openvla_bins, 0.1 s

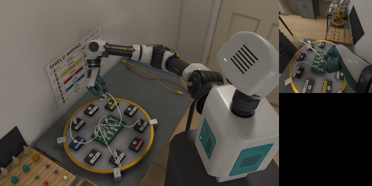R -168 10 1242, 50 74 46, -59 68 -44, 0, tips 18 37 124, 19 57 125, 6 45 63, -10 43 56, -22 42 51. Base. Camera 1142, 0 -69 -72

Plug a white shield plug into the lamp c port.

129 127 129 128 128 128 1 128 128 128 128 128 128 128 128 128 128 128 128 128 128 128 121 120 123
